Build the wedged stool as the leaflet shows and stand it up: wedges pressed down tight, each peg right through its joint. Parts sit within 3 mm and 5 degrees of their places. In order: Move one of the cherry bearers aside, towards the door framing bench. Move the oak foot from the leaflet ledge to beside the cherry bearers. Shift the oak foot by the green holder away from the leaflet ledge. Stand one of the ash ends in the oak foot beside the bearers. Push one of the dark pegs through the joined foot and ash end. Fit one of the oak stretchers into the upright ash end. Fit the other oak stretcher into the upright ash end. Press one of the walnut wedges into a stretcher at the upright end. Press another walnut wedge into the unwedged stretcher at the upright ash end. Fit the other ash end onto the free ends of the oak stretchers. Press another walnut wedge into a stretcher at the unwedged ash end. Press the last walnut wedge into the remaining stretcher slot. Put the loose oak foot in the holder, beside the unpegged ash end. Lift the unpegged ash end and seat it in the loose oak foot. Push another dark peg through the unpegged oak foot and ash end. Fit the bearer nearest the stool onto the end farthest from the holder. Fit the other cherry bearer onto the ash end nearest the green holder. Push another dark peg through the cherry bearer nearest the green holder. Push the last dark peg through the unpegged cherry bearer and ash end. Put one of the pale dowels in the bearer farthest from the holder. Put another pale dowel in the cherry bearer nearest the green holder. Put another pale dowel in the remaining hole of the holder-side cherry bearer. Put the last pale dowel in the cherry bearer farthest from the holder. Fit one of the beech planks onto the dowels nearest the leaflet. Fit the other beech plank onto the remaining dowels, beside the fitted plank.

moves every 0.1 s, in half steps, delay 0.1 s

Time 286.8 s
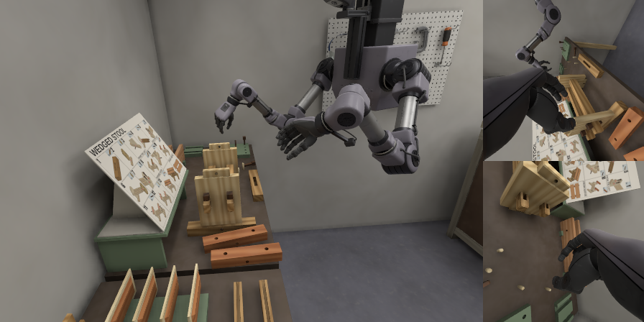C524 R476590572485590542426518435021t515520624i522569626m505544573r489541566l473537559e560592581 L537572440429570496505500400046t515484624i523423625m505423625r486422622l465422609e629585442

R522522573515534510500
R525516570515534510500
R525512570514534512500
R527510570513532513500
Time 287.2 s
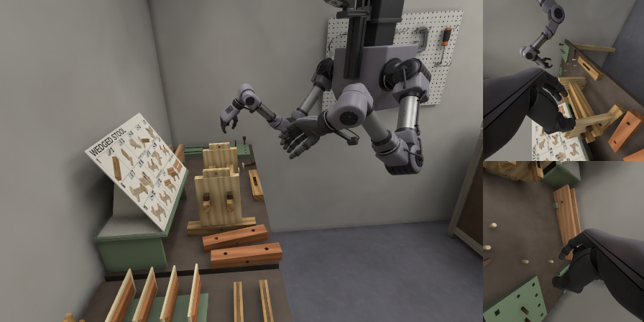C524 R481594589491584553410516459022t515521625i523572626m505544574r489540566l473538560e567598588 L537572441429570497504500400046t515484624i523423625m505423625r486422622l465422609e629585442

R532508571514532514500
R533504569517532517500
R530510567518528515500
R529526571518528515500 L500500500
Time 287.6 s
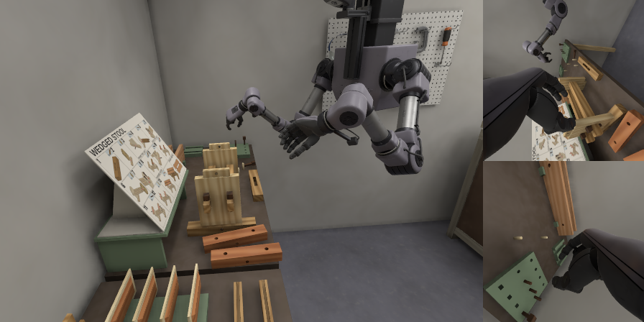C524 R488595604495577564402508483022t515521625i523572626m505544574r489540566l473538560e575604596 L537572441429570497504500400046t515484624i523423625m505423625r486422622l465422609e629585442

R525544573520526517500
R521560575523522519500
R520568576523516519500
R523572579524512518500
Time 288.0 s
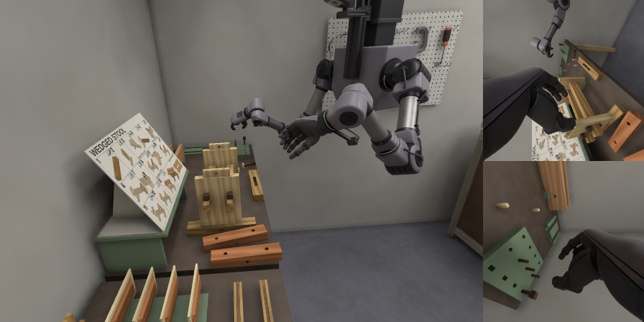C524 R493605621498566575400496501022t515521625i523572626m505544574r489540566l473538560e588609610 L538572441429570497504500400046t515484624i523423625m505423625r486422622l465422609e629585442

R527574577526506519500
R527570570526498519500
R525558557521494515500
R521542541514494509500
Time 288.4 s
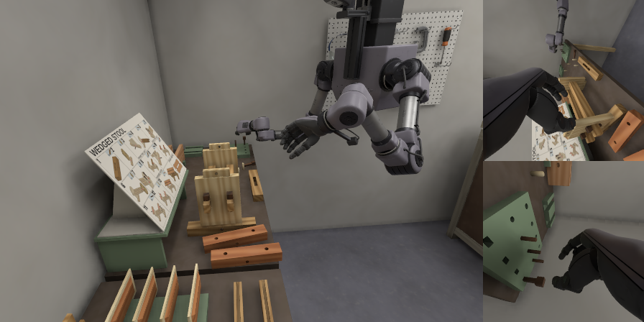C524 R499620638493550586402482502022t515521625i523572626m505544574r489540566l473538560e602609625 L538572441429570497504500400046t515484624i523423625m505423625r486422622l465422609e629585442

R512524523506496505500
R504510508503498503500
hold
hold
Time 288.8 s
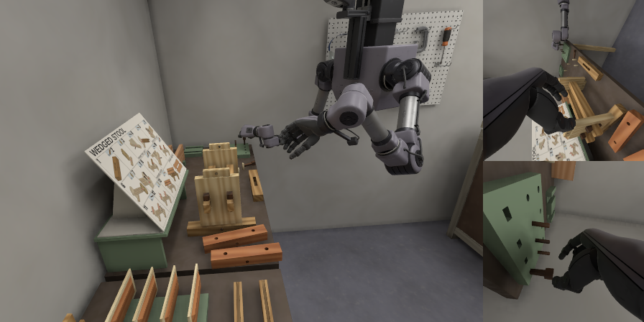C524 R501624642489545589402478499022t515521625i523572625m505544574r489540566l473538560e605609629 L537572441429570497504500400046t515484624i523423625m505423625r486422622l465422609e629585442

hold
R499502507498500499500
R499506517
R496512530
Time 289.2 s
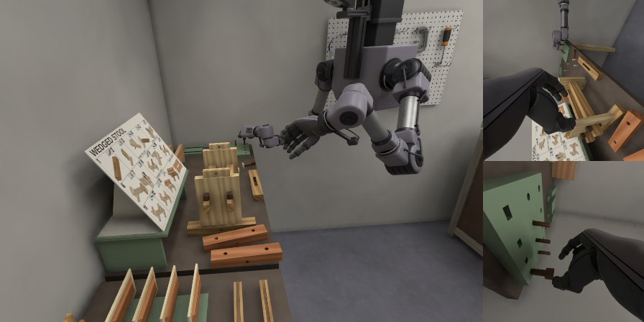C524 R501625644489546588402478499022t515521625i523572626m505544574r489540566l473538560e605608630 L537572441429570497504500400046t515484624i523423625m505423625r486422622l465422609e629585442

R496518539
R496518536
R497516529
R497510519
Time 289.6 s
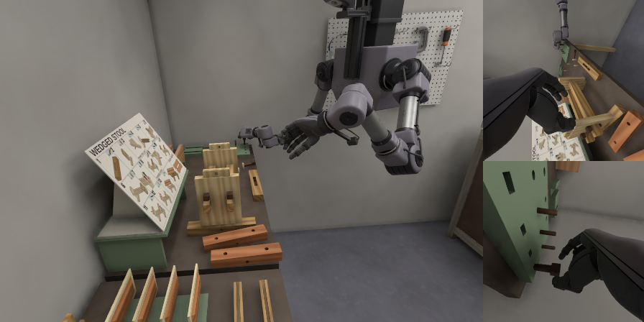C524 R500629651489546588402479499022t515521625i523572626m505544574r489540566l473538560e605606636 L537572441429570497504500400046t515484624i523423625m505423625r486422622l465422609e629585442

R498506514
R499504507
hold
R500500500
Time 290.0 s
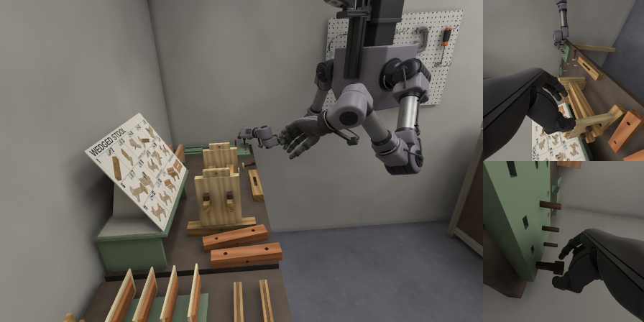C524 R499629653489546588402478499022t515521625i523572626m505544574r489540566l473538560e605605638 L537572441429570497504500400046t515484624i523423625m505423625r486422622l465422609e629585442

hold
Rt500503500i500499500
Rt500506500i500495500
hold
Rt500505500i500495500
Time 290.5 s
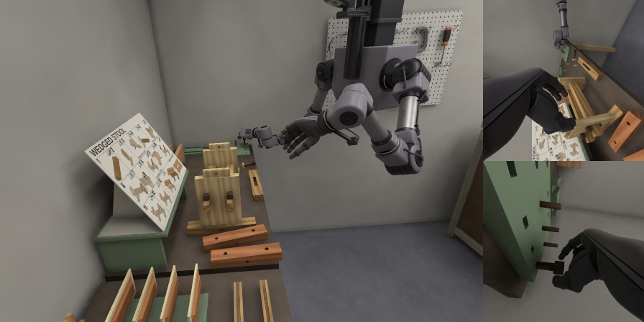C524 R499629653489546588402478499017t515525625i522570626m505544574r489540566l473538560e605605638 L537572441429570497504500400046t515484624i523423625m505423625r486422622l465422609e629585442

Rt500505500i500495500
Rt500505500i500495500
Rt500504500i500495500
Rt500505500i500495500
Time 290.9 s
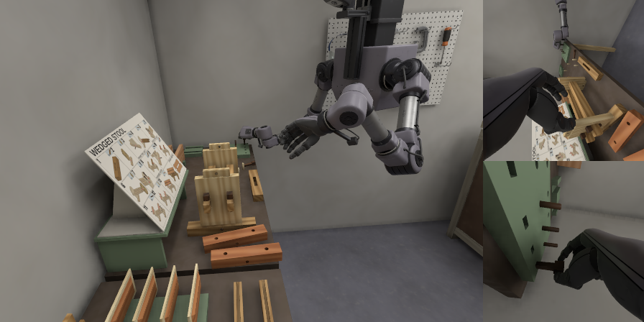C524 R499629653489546588402478499008t515530625i522564626m505544574r489540566l473538560e605605638 L537572441429570497504500400046t515484624i523423625m505423625r486422622l465422609e629585442

Rt500503499i500497499
Rt501511496i499489496m500500498r500501498l500500498
Rt502519493i499482493m500500497r500500497
Rt502521492i498480492m500500497r500500497l500500497
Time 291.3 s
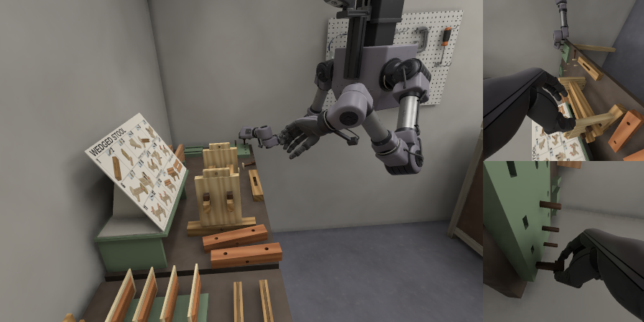C524 R499629653489546588402478499005t515532624i522562625m505544573r489540565l473538558e605605638 L537572441429570497504500400046t515484624i523423625m505423625r486422622l465422609e629585442

Rm500500497r500500497
Rt503520493m500500497r500500497l500500498
Rm500500497r500500497l500500498
Rm500500497r500500497l500500498
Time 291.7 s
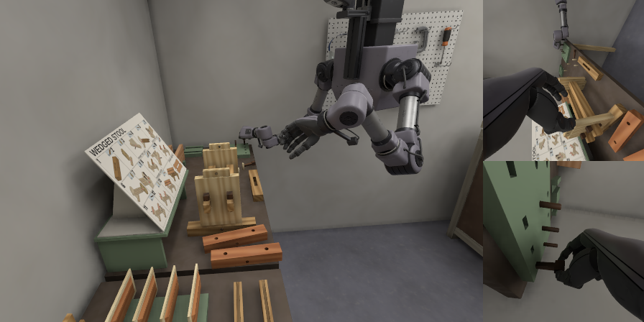C524 R499629653489546588402478499004t514533624i522562625m505544569r489540561l473538556e605605638 L537572441429570497504500400046t515484624i523423625m505423625r486422622l465422609e629585442

hold
R500498500m500500497r500501497l500501498
R500492500
R500480500t504519493i498480491m500500497l500501498
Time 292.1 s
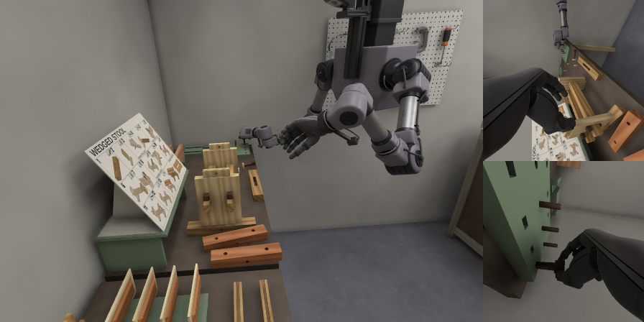C524 R499629653489546588402478499004t514533624i522562625m505544565r488541557l473539553e604605638 L537572441429570497504500400046t515484624i523423625m505423625r486422622l465422609e629585442

R500462500498500499500m500501498r500501499l500501498
R500444497
R498434490493500496500
R493426481485496493500t505520493r500501499l500501500
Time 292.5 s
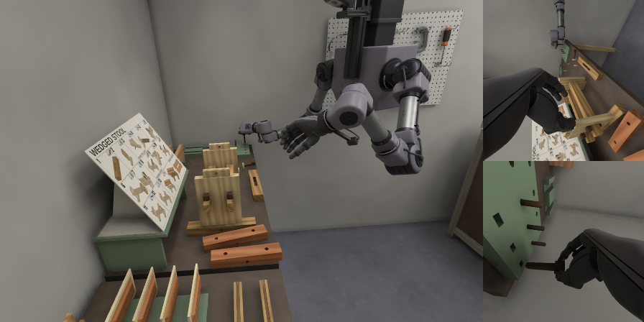C524 R499618652489548587402480499005t514533624i522561625m505545563r488542556l472539551e603602642 L538572441429570497504500400046t515484624i523423625m505423625r486422622l465422609e629585442

R491424467479490488500
R492424454474486484500
R497432448479480482500
R502438444481474482500
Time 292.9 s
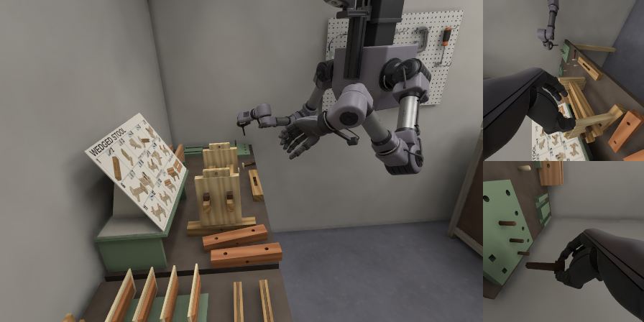C524 R498602642486563576401490490005t514533624i522561625m505545563r488543555l472540551e595598646 L537572441429570497504500400046t515484624i523423625m505423625r486422622l465422609e629585442

R508450447484472482500
R510460448488470480500
R504482454492472478500
R501502459494472476500
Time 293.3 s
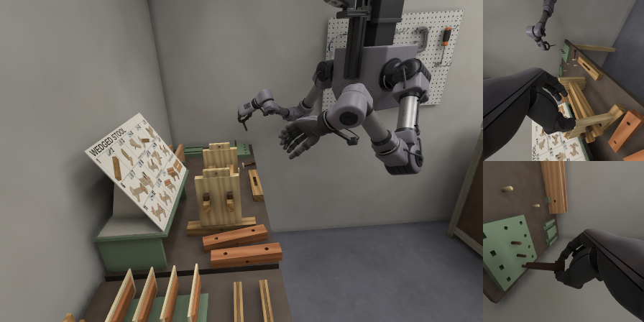C524 R499594631481572566405503469005t514533624i522561625m505545563r488543555l472540551e588595649 L537572441429570497504500400046t515484624i523423625m505423625r486422622l465422609e629585442

R495518462494472476500
R494522466494472479500
R495524465494470479500
R495522465492468478500
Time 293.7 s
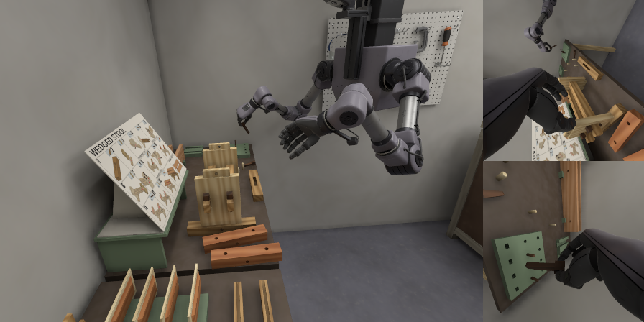C524 R498599623479578559416517448005t514533624i522561625m505545563r488543555l472540551e585594648 L537572441429570497504500400046t515484624i523423625m505423625r486422622l465422609e629585442

R497520461492468478500
R498518462493468481500
R501516459491468482500
R502514460492468485500
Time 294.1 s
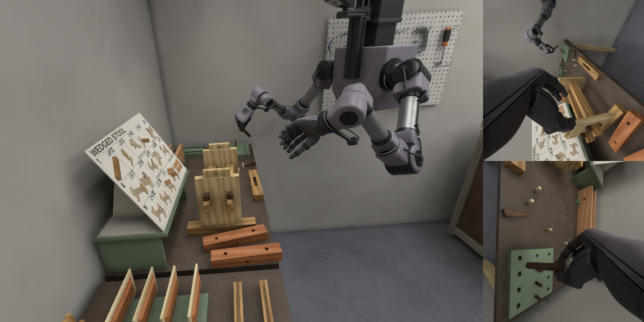C524 R498603613478584550435526428005t514533624i522561625m505545563r488543555l472540551e581593647 L537572441429570497504500400046t515484624i523423625m505423625r486422622l465422609e629585442

R505512460490466487500t506521493m500500499
R508510457490466487500
R508506460490466487500
R508504457489466488500
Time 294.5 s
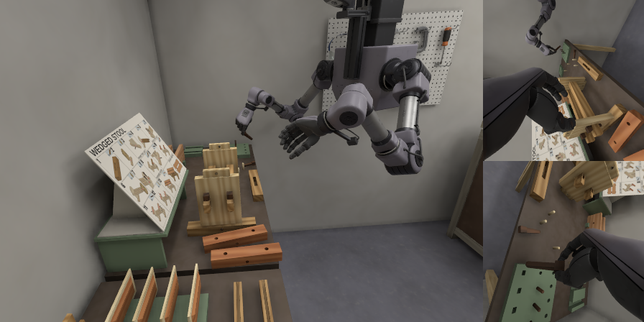C524 R499606604476589538459526413005t515533624i522561625m505545562r488543555l472540551e579592646 L537572441429570497504500400046t515484624i523423625m505423625r486422622l465422609e629585442

R509500458488466490500
R513498456486464491500
R513496456486464491500
R513496459486466491500
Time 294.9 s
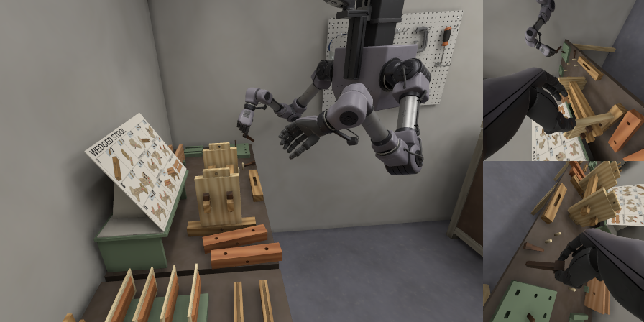C524 R502606594474594523485520403005t515533624i522561625m505545562r488543555l472540551e576591645 L537572441429570497504500400046t515484624i523423625m505423625r486422622l465422609e629585442

R515492458485466493500
R518490460485466496500
R518486460484466497500
R519484459483464496500
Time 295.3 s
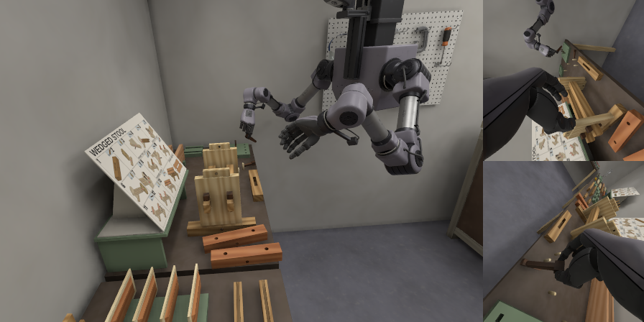C524 R505603584473596505512509401005t515533624i522561625m505545562r488543555l472540551e573590644 L537572441429570497504500400046t515484624i523423625m505423625r486422622l465422609e629585442

R521482463483466496500
R521480463481466497500
R521480465482468500500
R521480468482472500500
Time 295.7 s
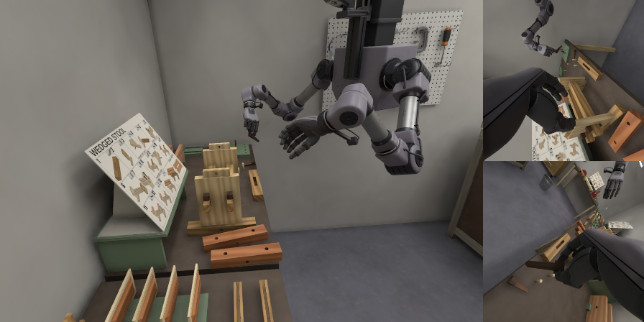C524 R510599575476596486537496407005t515533624i522561625m505545562r488543555l472540551e570589643 L537572441429570497504500400046t515484624i523423625m505423625r486422622l465422609e629585442

R516484477487480500500
R510488485491486498500
R504494493496492499500
hold
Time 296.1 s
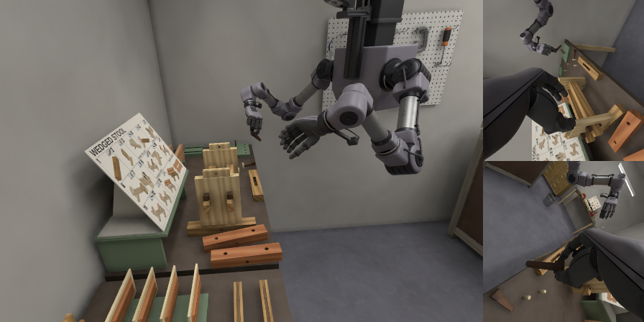C524 R513596571478595476548489413005t515533624i522561625m505545562r488543555l472540551e568588642 L537572441429570497504500400046t515484624i523423625m505423625r486422622l465422609e629585442

R500500500
hold
hold
B504494504
B512485511
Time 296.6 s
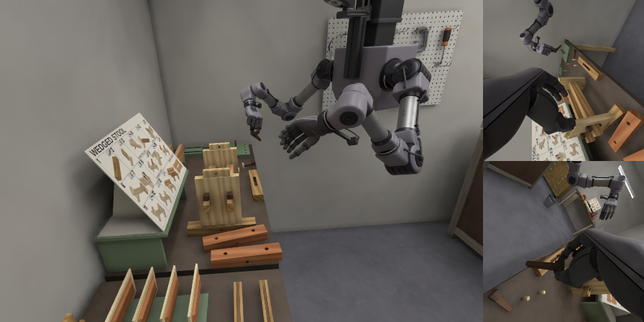C524 R512597570478595476548489413005t515533624i522561625m505545562r488543555l472540551e567588643 L538572440429570497505500400046t515484624i523423625m505423625r486422622l465422609e628585442

B520474518
B527465524
B533459529
B537454533
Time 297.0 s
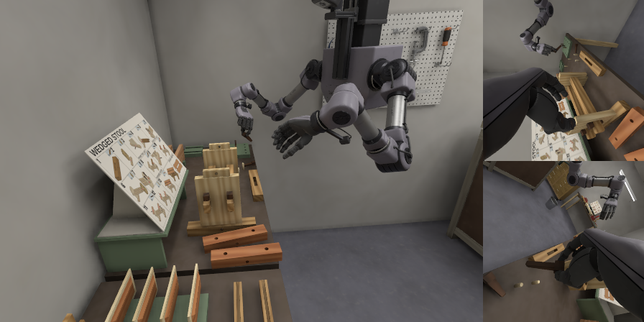C524 R495597570480595475554489416005t515533624i522561625m505545562r488543555l472540551e545588645 L530572442429570492512500401046t515484624i523423625m505423625r486422622l465422609e620585449

B539452535
B538454534
B536456532
B529463527
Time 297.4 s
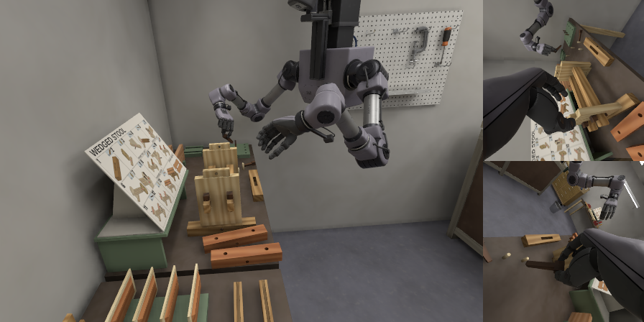C524 R470596566482595473562490423005t515533624i522561625m505545562r488543555l472540551e513588646 L518572442430570485522500402046t515484624i523423625m505423625r486422622l465422609e608585459

B524469522
B516479515
B508490508
hold
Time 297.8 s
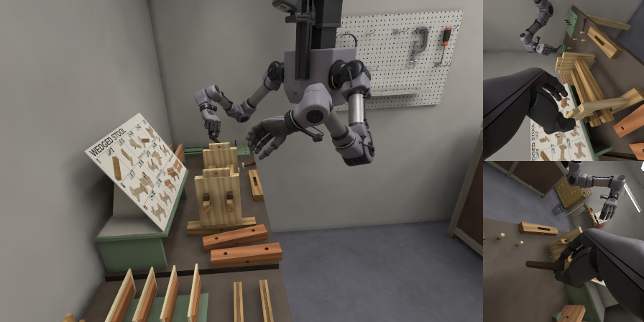C524 R459596563484595472566489426005t515533624i522561625m505545562r488543555l472540551e497588645 L512572442431570481527500404046t515484624i523423625m505423625r486422622l465422609e601585464

hold
hold
hold
hold
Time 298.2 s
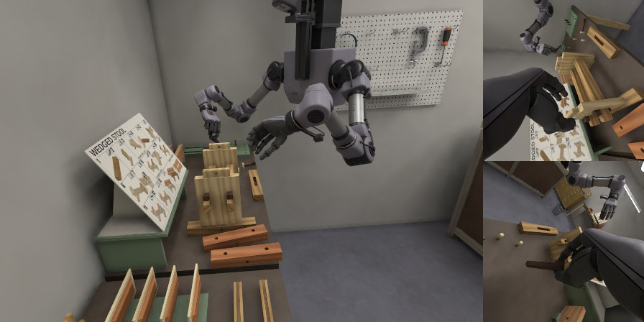C524 R459596563484595472566489426005t515533624i522561625m505545562r488543555l472540551e497588645 L513572442431570481527500404046t515484624i523423625m505423625r486422622l465422609e602585463

hold
R500500497497496500500
R499502492493490502500
R498502480487484503500
R498504475482476503500
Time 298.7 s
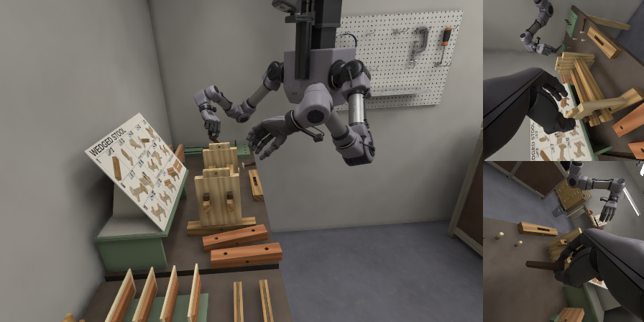C524 R459597562485593468570487430005t515533624i522561625m505545562r488543555l472540551e497589643 L513572442431570481527500404046t515484624i523423625m505423625r486422622l465422609e601585463

R499504470476474504500
R497502469472472505500
R499498467472474505500
R500496469472476505500
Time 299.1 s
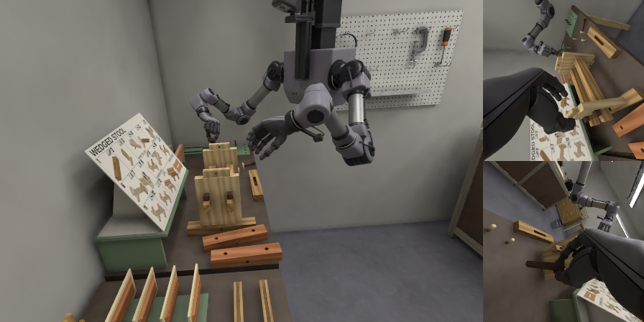C524 R459597554490585449583479448005t515533624i522561625m505545562r488543555l472540551e496591638 L513572442431570481527500404046t515484624i523423625m505423625r486422622l465422609e601585463

R501496467471476507500
R501496467470478508500
R501492467470480508500
R503490469468480507500
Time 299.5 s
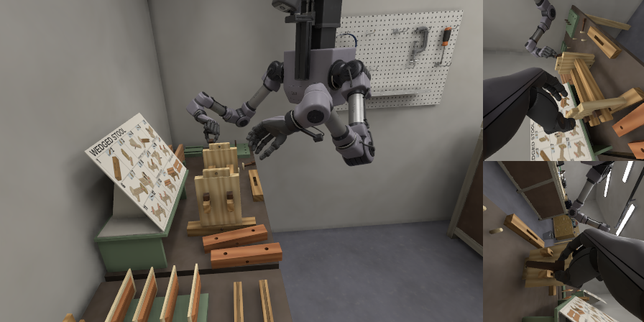C524 R459595546496571429592474469005t515533624i522561625m505545562r488543555l472540551e496592632 L513572442431570481527500404046t515484624i523423625m505423625r486422622l465422609e601585463

R503488469468482507500
R501488467468484507500
R504488464466486506500
R504490461469488506500
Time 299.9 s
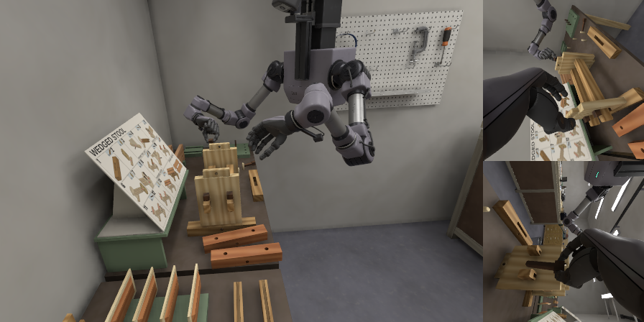C524 R460592538504551414596474489005t515533624i522561625m505545562r488543555l472540551e495593625 L513572442431570481527500404046t515484624i523423625m505423625r486422622l465422609e601585463

R504500449478492505500
R505512439486494504500
R506516443493496502500
R505514460
